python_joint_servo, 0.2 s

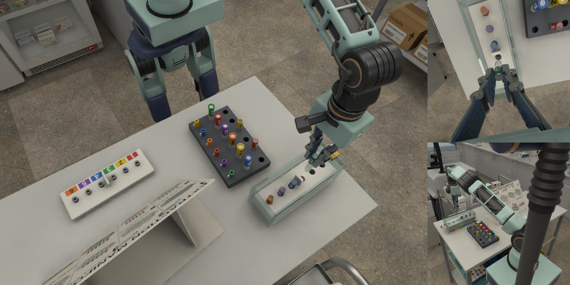R joints -18 61 -40 50 35 78 77, 693 23 186, 0 0 -100, -100 -2 0, 14. Torso joints 440. Base. Camera 839 -354 792, -43 28 -86, 54 84 0
arm.servo_j([-0.315, 1.058, -0.701, 0.881, 0.609, 1.365, 1.337])
arm.gripper.move(0.014)
torso.move(0.440)
base.move(0.000, 0.000, 0.000)

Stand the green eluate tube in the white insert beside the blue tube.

arm.servo_j([-0.315, 1.060, -0.700, 0.883, 0.609, 1.360, 1.335])
arm.gripper.move(0.011)
